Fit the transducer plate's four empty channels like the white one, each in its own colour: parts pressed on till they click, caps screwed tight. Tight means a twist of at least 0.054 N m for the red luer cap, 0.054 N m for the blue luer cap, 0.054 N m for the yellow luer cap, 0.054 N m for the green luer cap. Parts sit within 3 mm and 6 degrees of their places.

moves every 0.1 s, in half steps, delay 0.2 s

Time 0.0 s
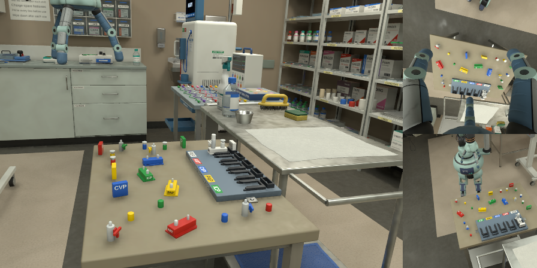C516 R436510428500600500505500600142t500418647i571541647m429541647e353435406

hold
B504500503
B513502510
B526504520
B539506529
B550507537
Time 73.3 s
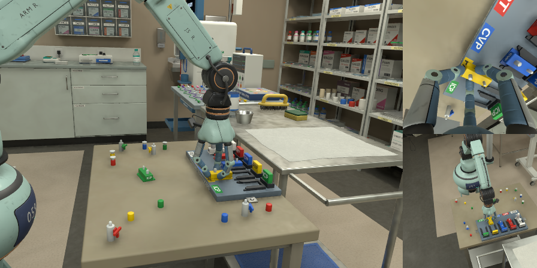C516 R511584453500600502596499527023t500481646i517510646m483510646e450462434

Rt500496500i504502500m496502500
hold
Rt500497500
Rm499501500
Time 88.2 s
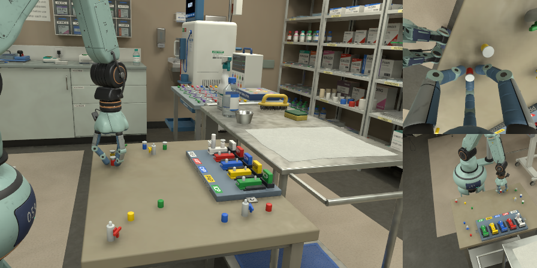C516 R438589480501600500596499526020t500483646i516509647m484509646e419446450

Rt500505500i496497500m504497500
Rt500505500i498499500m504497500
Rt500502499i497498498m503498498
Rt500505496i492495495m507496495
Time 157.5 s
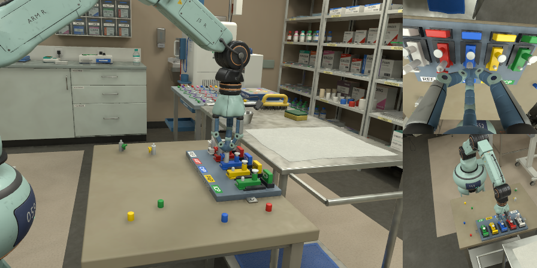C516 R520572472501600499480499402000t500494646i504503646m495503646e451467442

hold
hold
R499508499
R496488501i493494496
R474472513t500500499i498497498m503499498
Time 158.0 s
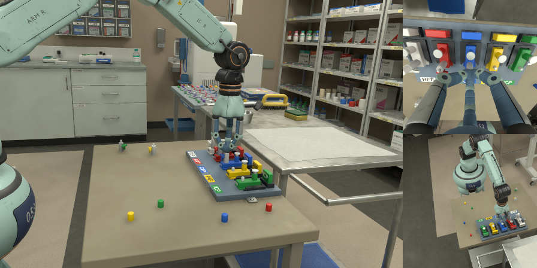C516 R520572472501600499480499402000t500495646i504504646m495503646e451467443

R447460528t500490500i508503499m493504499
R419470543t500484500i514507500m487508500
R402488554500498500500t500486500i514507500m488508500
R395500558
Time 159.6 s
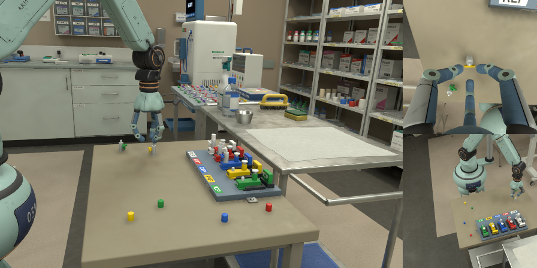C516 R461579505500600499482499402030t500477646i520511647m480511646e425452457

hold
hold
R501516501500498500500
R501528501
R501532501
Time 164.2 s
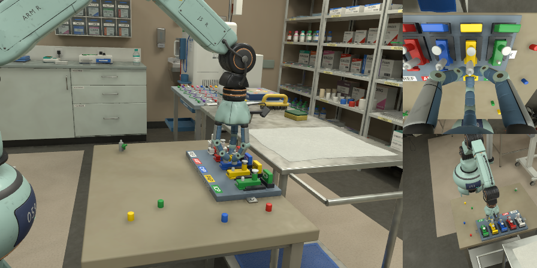C516 R522574456500600499475499403009t500486646i512507646m492505646e451465435

hold
hold
hold
hold
R494504500503498503500
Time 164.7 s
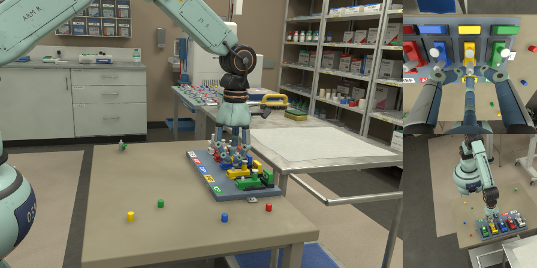C516 R522574456500600499475499403009t500486646i512507646m492505646e452465435

R490506498504496504500
hold
hold
R500504500
R499506499
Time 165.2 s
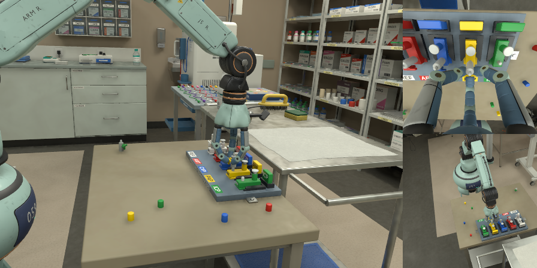C516 R521575456499600501476500403009t500486646i512507646m492505646e452465435

R499508499
R500508500
R500506500
hold
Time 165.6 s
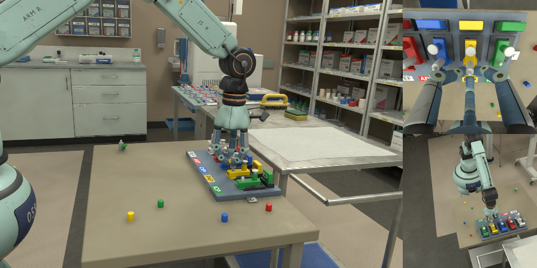C516 R521576455499600501476501403009t500486646i512507646m492505646e452465435

hold
R503504500
R507508502t500508497i490494495m510494494
Rt500503499i496498498m504498498
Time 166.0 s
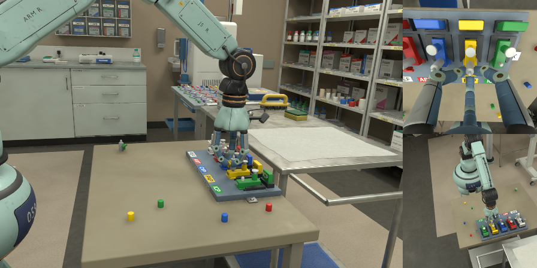C516 R521577455499600501476500403009t500486646i512507646m492505646e452466435

Rt500499500i501500500m499501500
Rt500497500i503501500m497502500
Rt500495500i504502500m496502500
Rt500494500i505503500m491505500
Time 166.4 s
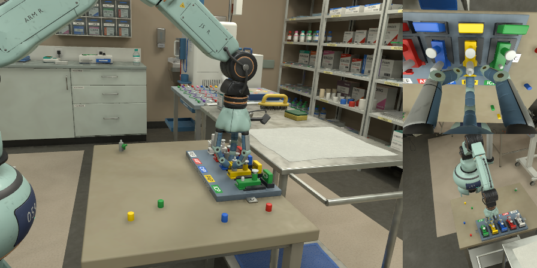C516 R522578456499600501476501403012t500485647i514508646m491506646e453467435

Rm493504500
Rt500499500i502501500
R500498500
R501490501i499500500
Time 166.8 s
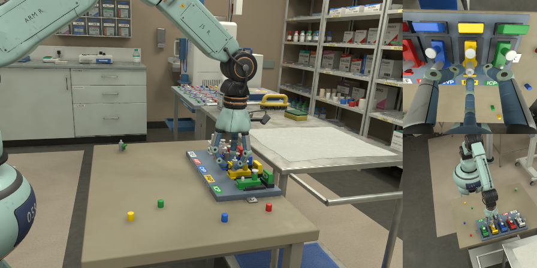C516 R521578456499600501476500403025t500479647i518510646m483510646e453467435

R504480502i499500500
R508474503499500499500t500504498i496498498m504497498
R513470505496500498500t500505500i497498500m503498500
R513476505i497498501
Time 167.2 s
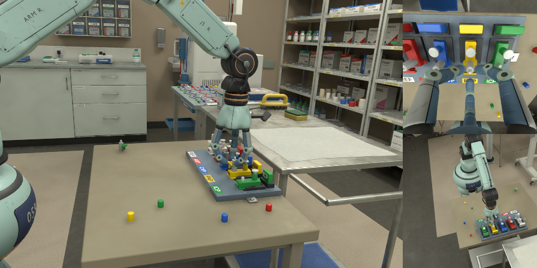C516 R522575456499600501476500403025t500480647i518510646m482511646e453466435

R508486503t500503501m502499501
Rt500501500i499499500m501500500
R500498500t500505498i494496497m506496498
Rt500501500i497498499m501499500
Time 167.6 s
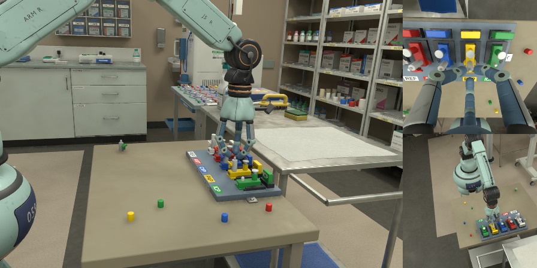C516 R524571457499600499476499403017t500485647i515509647m486508646e452466435

Rt500504498i494497497m505497497
Rt500503501i498499501m502499501
hold
Rt500502501i499500502
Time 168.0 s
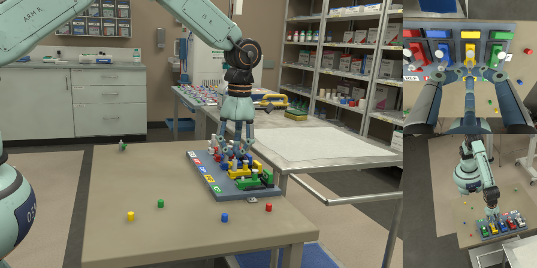C516 R524571457499600499476499403008t500488645i510506645m490506645e452465435

Rt500504501i497498501m503498501
Rt500504500i496498500m504498500
Rt500505500i496497500m504498500
Ri496497500m505497500
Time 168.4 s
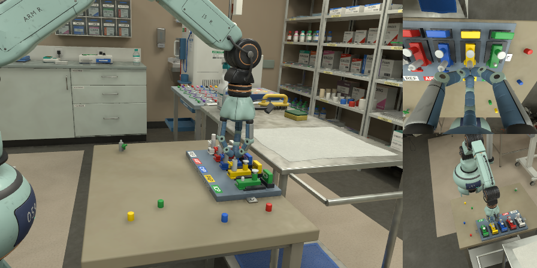C516 R524571457499600499476499403003t500492647i508505647m491505647e452465435

R500508500t500505498i495497497m505497497
R500514500t500506497i493496496m506496496
R500518500m506496496
R499522499t500507497i492495496m508495496
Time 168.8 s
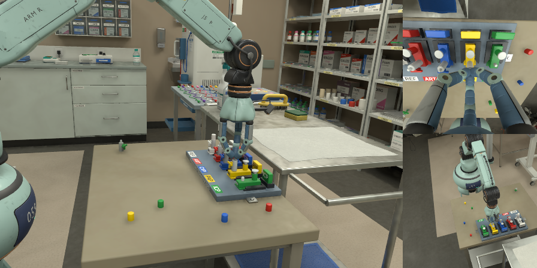C516 R524572457499600499476499403000t500494647i506504647m493504647e452466435

R499526499
R499530499
R499530499499500501500
R499530499
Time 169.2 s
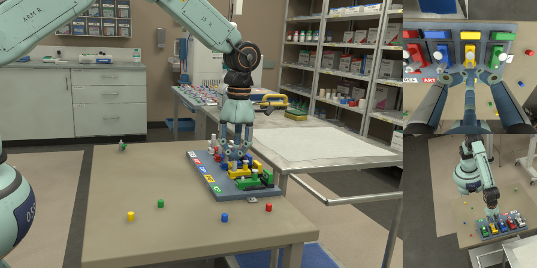C516 R524572456500600499476499403000t500496646i504504646m495503646e453466435

hold
hold
R499510499
R494488500500496503500t500504498i495496497m506497497
R480462511501482501500t500502499i498498499m502499499
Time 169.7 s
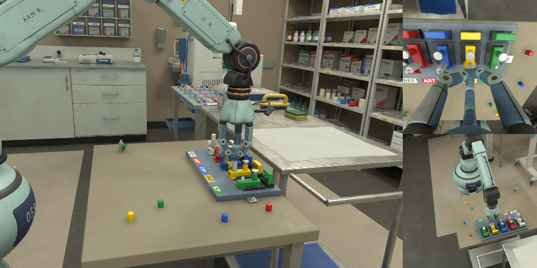C516 R524572457501600499476499403000t500496646i505504646m495503646e453466436

R458442526500466500500t500495500i504502500m496502500
R429458542500444500500t500483499i514508499m486508499
R409486555500428500500t500484499i513507499
R402498562501422501500m490506500
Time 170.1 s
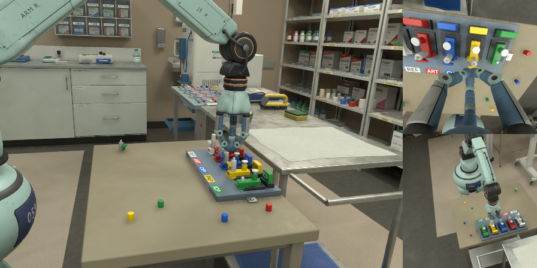C516 R520565459500600499489499401000t500493647i506505647m493504647e448461436

R399500562500422503500
R396500562500422503500
R399500562501422501500
R401500561501422501500
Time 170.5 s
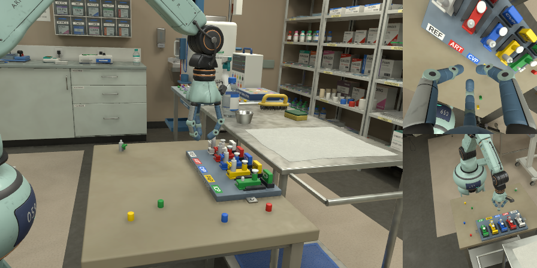C516 R499563472500600499544499410029t500477646i519512646m481511646e436451439

R399500562501420501500
R399500562501420501500
R399500562500420500500
R399500562500422500500
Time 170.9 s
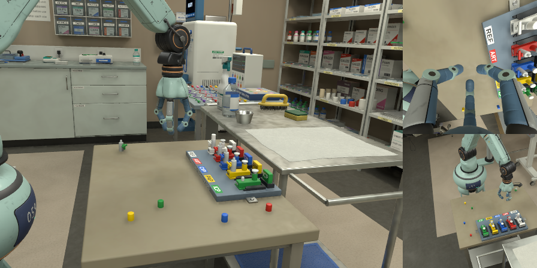C516 R478563486501600500587499450030t500477646i519512646m480512646e425446443

R399502562501422501500
R401510561501422501500
R408524557500424503500
R425548546500434503500
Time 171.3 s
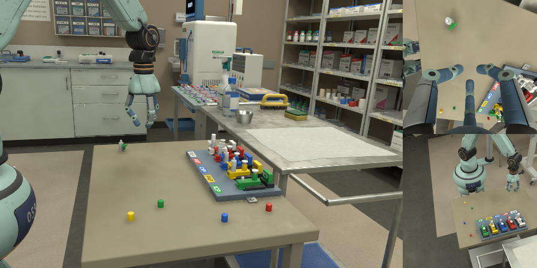C516 R456564499501600500600499508030t500477646i519512646m480512646e416443447

R448566532501450501500
R474560516501472501500
R491544505
R500522500
